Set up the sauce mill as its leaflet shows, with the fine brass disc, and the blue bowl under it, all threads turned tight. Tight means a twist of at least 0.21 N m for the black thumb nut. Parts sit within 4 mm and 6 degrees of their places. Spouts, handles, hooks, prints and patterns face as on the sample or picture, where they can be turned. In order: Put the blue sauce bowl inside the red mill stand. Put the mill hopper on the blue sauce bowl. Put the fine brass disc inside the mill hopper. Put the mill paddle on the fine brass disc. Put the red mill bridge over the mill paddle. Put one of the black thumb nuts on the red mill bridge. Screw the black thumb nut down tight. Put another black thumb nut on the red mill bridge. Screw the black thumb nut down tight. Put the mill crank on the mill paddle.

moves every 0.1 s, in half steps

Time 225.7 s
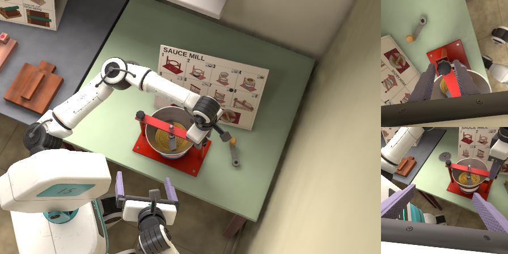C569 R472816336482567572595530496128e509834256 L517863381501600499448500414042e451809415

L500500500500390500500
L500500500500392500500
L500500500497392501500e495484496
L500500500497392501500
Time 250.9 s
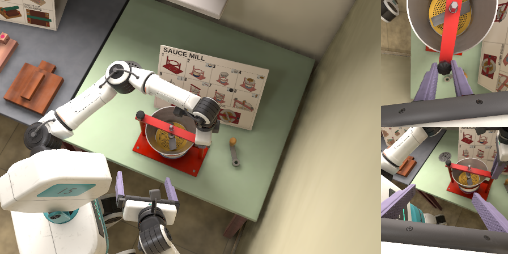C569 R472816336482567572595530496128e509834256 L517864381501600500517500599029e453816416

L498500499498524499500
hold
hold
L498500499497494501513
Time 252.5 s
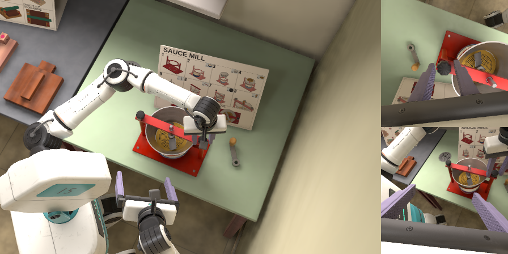C569 R472816336482567572595530496128e509834256 L517864380500600499401500483042e452812415

L500500500500390500500e494486500
L500500500498390499500
L500500500500390500500
L500500500499390502500
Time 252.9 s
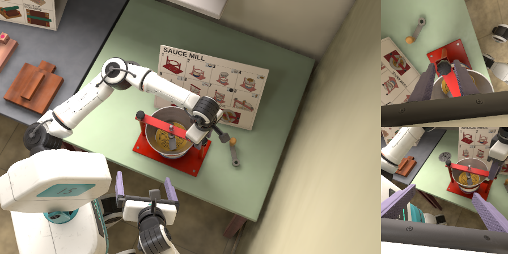C569 R472816336482567572595530496128e509834256 L517864381501600500446500416042e451810415

L500500500500392500500
L500500500500392500500
L500500500498390499500
L500500500498390499500e495480496
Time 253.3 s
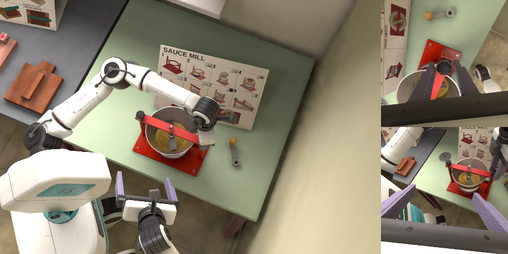C569 R472816336482567572595530496128e509834256 L517864380501600499524499403042e450808415

L500500500499390502500
L500498500499390502500
L500500500500396500500
L500500500500420500500
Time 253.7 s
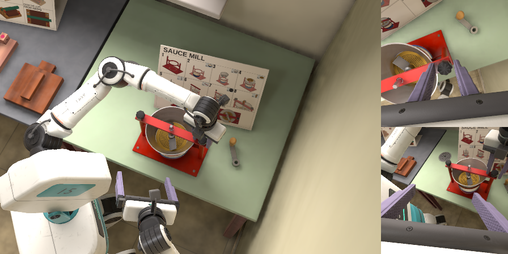C569 R472816336482567572595530496128e509834256 L517864381501600499587499450042e449804414

L500500500500450500500
L500500500500476500500
hold
hold
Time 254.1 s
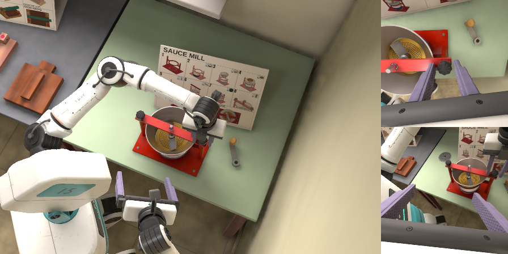C569 R472816336482567572595530496128e509834256 L517864381501600499596499472042e449804414

L500500500500506500482
L500500500500516500500
L500500500500548500500
L500500500500582500500
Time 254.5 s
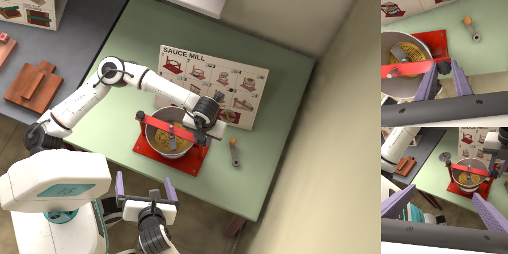C569 R472816336482567572595530496128e509834256 L517864380501600499590499456030e449804414

L500500500500598500500
L500500500502600501500
L500500500503600499493
L500500500501600498500
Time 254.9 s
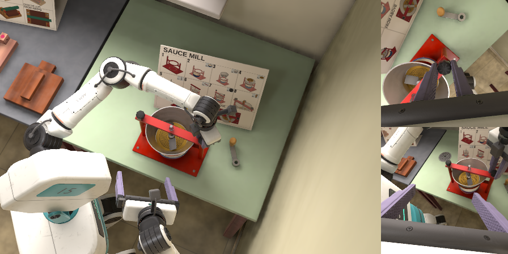C569 R472816336482567572595530496128e509834256 L517864381500600499537499407029e450808415

L500500500501600498500
L500500500501600498500
L500500500501600498500
L500500500501600498500e499502502
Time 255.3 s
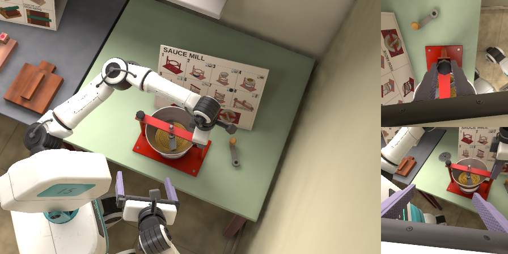C569 R472816336482567572595530496128e509834256 L517864381500600499464499407029e451810415

L501500498501600498500
L501500498502596496500
L501500498502574496500
L501500498502550496500
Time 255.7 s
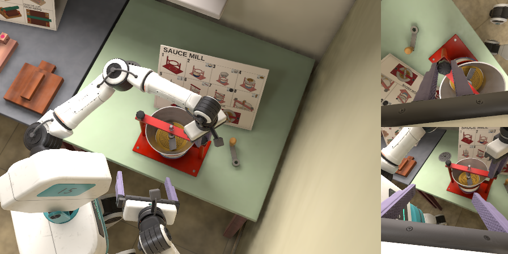C569 R472816336482567572595530496128e509834256 L517864381499600499414499448029e452811415

L501500498499528497500
hold
hold
hold
hold
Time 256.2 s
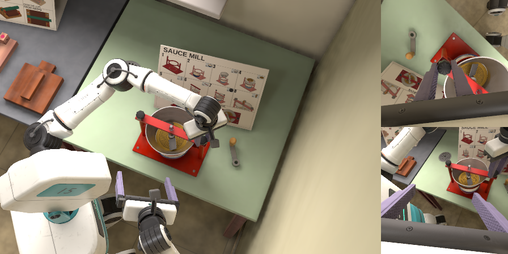C569 R472816336482567572595530496128e509834256 L517864381499600499409499458029e452812415

L499500497501514498500
L499500497501526498500
L499500497501532498500
L499500497499530497500
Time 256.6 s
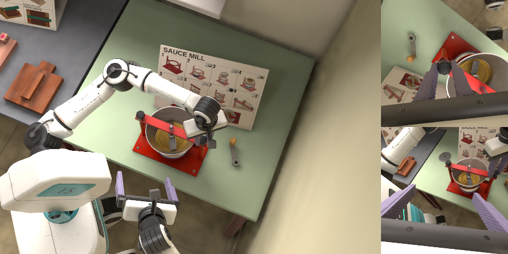C569 R472816336482567572595530496128e509834256 L517864381500600500405500469029e452812415

L499500497499522497500
hold
hold
L499500497500506500515
